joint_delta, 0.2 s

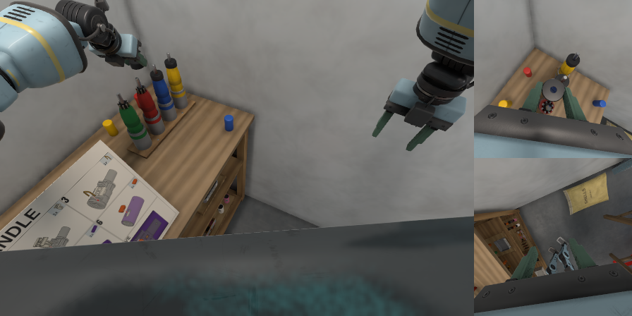R joints 142 -14 143 110 -127 -46 158, 416 -382 272, 0 0 -100, -62 -78 0, 62. L joints 96 23 -88 43 -101 50 11, 760 251 277, 61 -12 -79, -20 -98 0, 40. Torso joints 502. Base. Head -4 54. Camera 106 -5 658, 59 -4 -81, -7 -100 0

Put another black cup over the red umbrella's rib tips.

R501499500501500500500500 L497546485589471496560461 B500500500
